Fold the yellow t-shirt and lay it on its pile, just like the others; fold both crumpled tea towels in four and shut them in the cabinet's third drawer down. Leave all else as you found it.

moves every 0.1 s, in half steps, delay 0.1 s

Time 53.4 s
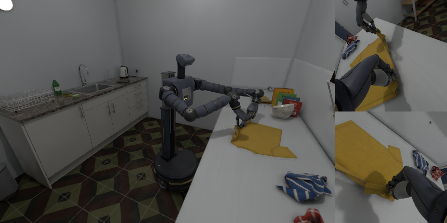C524 R627634484492599508577512437000t514538624i522548625m503548625r487547621l472549609e537608477 L670645539490599507561500579000t513459624i522450626m504448625r488453622l472451609e654610620

hold
hold
R517500488502496501500 L507500494501500503500
R533502475503494503500 L515500487503500503500
R539506472505492504500 L521502483503500503500
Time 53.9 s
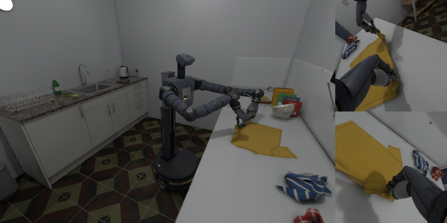C524 R630634482491599509577513438000t514538624i522548625m503548625r487547621l472549609e540607479 L670645539489599508561500579000t513459624i522450626m504448625r488453622l472451609e653609617

R537512471505492504500 L521504483503500503500
R536514473504492502500 L517506486503500503500
R534518474504492502500 L516508485
R533524475503492503500 L515510487504500502500
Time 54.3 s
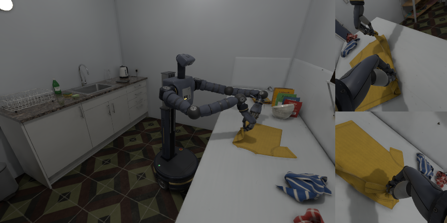C524 R638637476487599512581517443000t514538624i522548625m503548625r487547621l472549609e547605483 L675646535487599510561500579000t513459624i522450626m504448625r488453622l472451609e652607609

R532528477503492503500 L515512487503500503500
R529532480504492502500 L515514487503500503500
R524534480504492502500 L513516491503500503500
R522536481503492503500 L510516492503500503500
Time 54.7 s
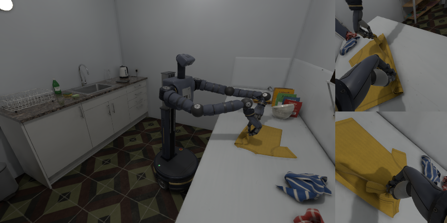C524 R644642472484598513583521448000t514539624i522548625m503548625r487547621l472549609e552604488 L677649533484598512561500579000t513459624i522450626m504448625r488453622l472451609e650606602

R520538485503492503500 L510518492
R518540490503492503500 L510520493504500502500
R512540492503494503500 L506520496503500503500
R507524494
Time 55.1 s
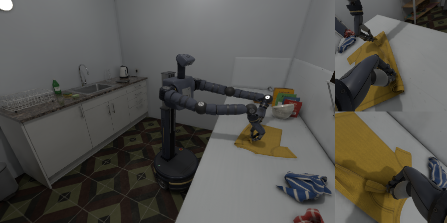C524 R648651469480597515586525455000t514539624i522548625m503548625r487547621l472549609e562601498 L680653531481597514561500580000t513459624i522450626m504448625r488453622l472451609e645602588

R502508496 Le488490477
hold
hold
hold
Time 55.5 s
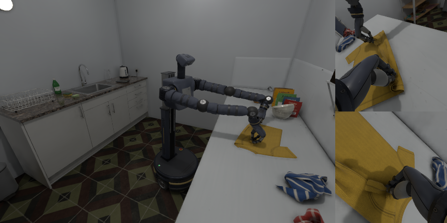C524 R649653468480597516586525455000t514539624i522548625m503548625r487547621l472549609e563601500 L680654531481597514561500579000t513459624i522450626m504448625r488453622l472451609e644601586

hold
R501498498501500498500t506535481i497481490m502491494r500502501l500502500e494492493 Lt507464480i497520490m501509495r500498500l499498500
R503498497499500497500t503516493i499498498m501504498r500509501l499509501 L502498501t505484492i498502498m500498498r499489501l499492501
R502498495497500497500t501492500i500516501m501519501r499519501l499520501 L504498500499500497500t503509499i499486500m500485500r499479500l498480501
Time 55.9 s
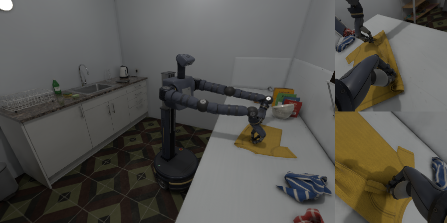C524 R649653467480597515586524455000t514539624i521550625m502550625r487550622l472551610e563600499 L680654531481597514561500580000t512459624i521449626m504447625r487450622l472448610e644601586

R503500497497500497500t501482501i499520501m501518501r500519500l500521500 L503498499t503519501i500481501m500486500r500479500l500479500
R502500496497500497500t502478501i499520500m502516500r501512500l501512499 L502498501499500497500t503523501i500481499m501483500l501488499
R504498500497500497500t500487500i499512499m501509499r501509499l501507499 L502496501497500497500t501515501i500488499m500490500l501493499
R503498497497500497500t500496500i500504499l501504499e492496490 L504496502t500505500i500496499m500495500l501496499
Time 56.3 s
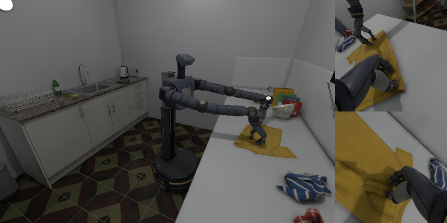C524 R650653467483598513587521455034t515522624i521571626m504570625r488568622l472571609e561601497 L681653531483598513561500579035t515478624i521429625m504429625r487429622l472429610e646603590

R503498497498500495500m500502500e491498487 L503496499498500499500
R502498495498500495500 L501496498498500499500t500499500i500501500
R504498495497500497500t500501500 L503496497497500497500t500499500
R510498493494500493500 L506496501495500496500
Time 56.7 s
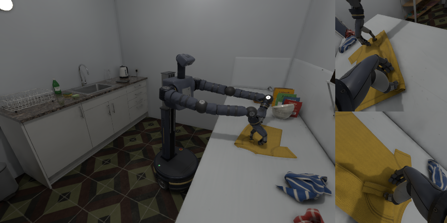C524 R651653466486598512587518455035t515521624i521572625m504572625r488572621l473574609e560601495 L681652531484598512561500579036t515478624i521428625m504428625r487429622l472426609e646602591

R518496490492500490500 L509492500496500494500
R517498486492500490500 L510492498496500494500
R518498484492500490500 L509492495494500493500
R518498484492500490500 L511490496494500493500
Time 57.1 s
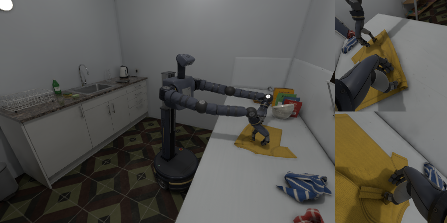C524 R654652463492600506588509454035t515522624i521572625m504572625r488572621l473574609e560601496 L683651530489599509561500579035t515478624i521428625m504428625r487429622l472426609e647603593

R519496487492500490500 L510492498494500493500
R519496487492500488500 L511492496494500493500
R518494484491500487500 L511490496496498494500
R516478485492500490500 L514476493493492490500
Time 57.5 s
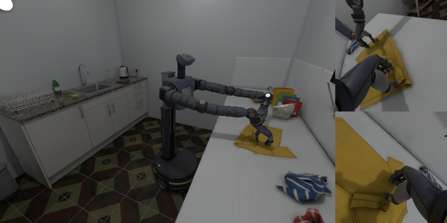C524 R659652459502600499589498454035t515522624i521572625m504572625r488572621l473574609e561602497 L686649529494600505560500580035t515478624i521428625m504428625r487429622l472426609e649602596

R515460487492500490500 L517464492492484490500e516496547
R515448491492500490500 L517460492490478489500e519496550
R513448491492500490500 L517458492490478489500e515494544
R513448491493500490500 L516458490490478489500
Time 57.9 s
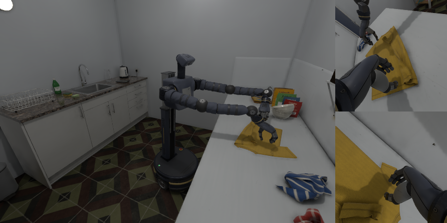C524 R662643457508599493588490454035t515522624i521572625m504572625r488572621l473574609e561599496 L690642527501600498550501586035t515478624i521428625m504428625r487429622l472426609e651602603

R511454490493500490500 L517462488490480489500
R507472494 L510476493494488493500
hold
hold
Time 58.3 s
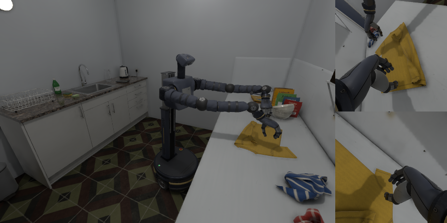C524 R665635455514599490587483454035t515522624i521572625m504572625r488572621l473574609e560596495 L693635526508599494540502592035t515478624i521428625m504428625r487429622l472426609e653601609

hold
hold
R500500500
R496502505499498497500e485498480 L497504501496492500500
R485508513498496495500e460510453 L492510503491478500500
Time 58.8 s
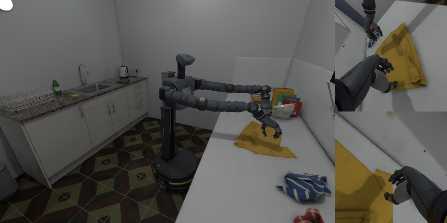C524 R665636455514598490587483455034t515522624i521572625m504572625r488572621l473574609e559596494 L693636525508599493540503592035t515478624i521428625m504428625r487429622l472426609e654601611

R473514516498496495500 L486512507488468501500
R471514520499494493500 L481512507488466501500
R471512520499494493500 L481514509488468503500
R473514521501494494500 L481516507488468503500
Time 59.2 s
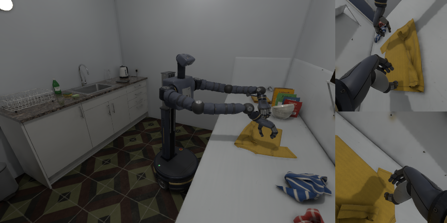C524 R660638459519597488588478458034t515522624i521572625m504572625r488572621l473574609e548600483 L690638526510599487518511598035t515478624i521428625m504428625r487429622l472426609e655607625

R474514519501494494500 L484514506486466502500
R474516519499494493500 L484514506486466502500e498508549
R474514519499496493500 L481514507488466503500e497502547
R473514521499496493500 L481514507488466501500
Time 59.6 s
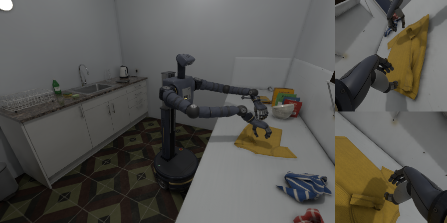C524 R654641463525596488589473462034t515522624i521572625m504572625r488572621l473574609e539604478 L686641528512597480493521598035t515478624i521428625m504428625r487429622l472426609e654609636

R474512519499494493500 L483514508487466501500
R474514519498494495500 L482514505486466502500
R474514519498494495500 L482514505488466503500
R475514522499494493500 L482514505488466503500
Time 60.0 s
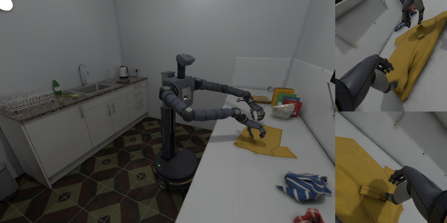C524 R649644468530595488588468466034t515522624i521572625m504572625r488572621l473574609e532608474 L683645529517595475469530590035t515478624i521428625m504428625r487429622l472426609e652612642

R474514519499494493500 L482514505488466503500
R474514519499494493500 L482514505488466503500
R480514515 L488512503488474501500
R493516506 L496514500
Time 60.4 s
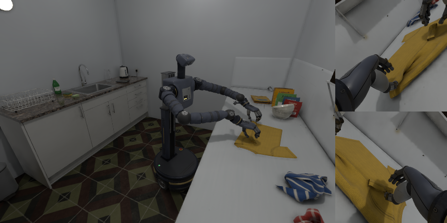C524 R644647472535593488588463470034t515522624i521572625m504572625r488572621l473574609e525613472 L679647530521593470447536577035t515478624i521428625m504428625r487429622l472426609e650618643

R502516501500500500500 L503514499500496500500
R504516500e502500501 L504514500
R503516499 L503514499
R503514499 L501514498
